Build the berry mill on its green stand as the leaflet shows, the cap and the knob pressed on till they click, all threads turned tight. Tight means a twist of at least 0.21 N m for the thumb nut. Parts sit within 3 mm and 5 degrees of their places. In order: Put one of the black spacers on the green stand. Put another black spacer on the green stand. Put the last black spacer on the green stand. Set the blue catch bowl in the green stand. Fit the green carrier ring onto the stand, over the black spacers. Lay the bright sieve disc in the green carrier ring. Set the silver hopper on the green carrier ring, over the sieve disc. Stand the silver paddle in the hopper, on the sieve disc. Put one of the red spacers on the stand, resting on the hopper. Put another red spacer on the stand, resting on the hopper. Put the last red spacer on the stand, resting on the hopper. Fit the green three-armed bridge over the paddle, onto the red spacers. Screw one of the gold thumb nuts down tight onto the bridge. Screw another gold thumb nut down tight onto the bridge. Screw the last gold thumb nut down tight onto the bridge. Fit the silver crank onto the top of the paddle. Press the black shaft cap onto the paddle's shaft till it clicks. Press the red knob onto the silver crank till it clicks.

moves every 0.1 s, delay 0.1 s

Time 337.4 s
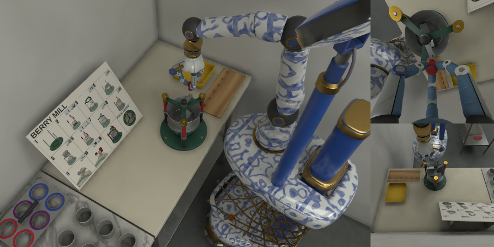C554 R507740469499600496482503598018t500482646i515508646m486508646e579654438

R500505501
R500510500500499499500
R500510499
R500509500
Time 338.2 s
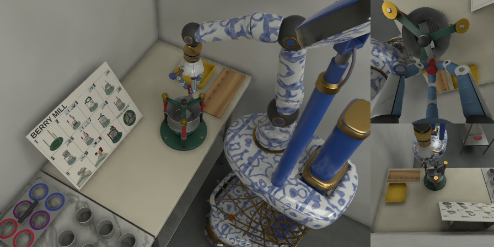C554 R506746469500600496481504598018t500482646i515508646m486508646e577655439

R500504500
hold
hold
R500503500
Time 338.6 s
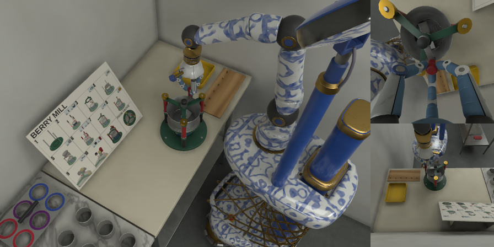C554 R506747469499600496481504598018t500482646i515508646m486508646e576655440

R500506500
R500507501499500501500
R500506501
R501505501498500501500
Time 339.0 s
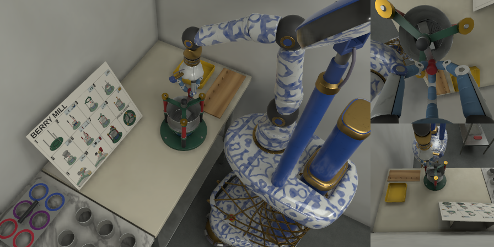C554 R506750469499600495481504598018t500482646i515508646m486508646e576655440

R501506501497500501500
R500508501497500502500
R500509500
Rt500516492i482489489m518487488
